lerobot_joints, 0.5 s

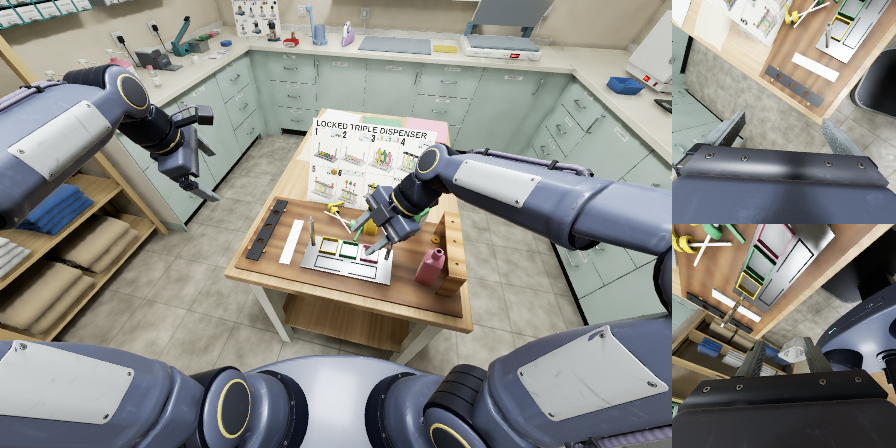R joints -37 12 -24 108 19 62 63, 379 -58 230, -3 53 -85, -85 -47 -26, 54. L joints 8 4 9 86 -13 67 101, 483 289 329, 40 -13 -91, -90 -23 -36, 110. Torso joints 523. Base. Camera 49 1 673, 64 1 -77, 1 -100 0
{"right_j1.pos": -36.9, "right_j2.pos": 11.5, "right_j3.pos": -23.5, "right_j4.pos": 107.6, "right_j5.pos": 18.6, "right_j6.pos": 61.9, "right_j7.pos": 62.6, "right_grip.pos": 49, "left_j1.pos": 8.2, "left_j2.pos": 3.6, "left_j3.pos": 8.7, "left_j4.pos": 86.2, "left_j5.pos": -12.5, "left_j6.pos": 66.9, "left_j7.pos": 100.7, "left_grip.pos": 100, "t1.pos": 523.3, "forward.pos": 0.0, "left.pos": 0.0, "turn_left.pos": 0.0}

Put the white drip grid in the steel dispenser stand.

{"right_j1.pos": -47.1, "right_j2.pos": 24.4, "right_j3.pos": -22.0, "right_j4.pos": 101.5, "right_j5.pos": 9.7, "right_j6.pos": 56.2, "right_j7.pos": 62.3, "right_grip.pos": 49, "left_j1.pos": 2.8, "left_j2.pos": 14.4, "left_j3.pos": 9.7, "left_j4.pos": 74.8, "left_j5.pos": -28.9, "left_j6.pos": 72.9, "left_j7.pos": 99.4, "left_grip.pos": 100, "t1.pos": 522.3, "forward.pos": -0.1, "left.pos": 0.0, "turn_left.pos": 0.0}
